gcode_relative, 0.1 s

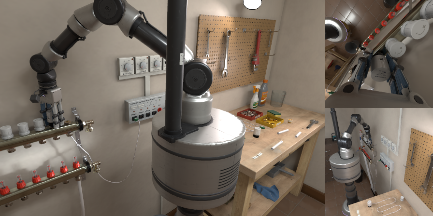R 452 404 307, 13 0 -99, 85 52 11, 41. Camera -477 547 689, 73 -58 -36, -62 -79 2

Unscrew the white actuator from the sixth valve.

G91 G1 X0.0 Y0.0 Z0.0 A0.0 B0.0 C0.0 S35.9
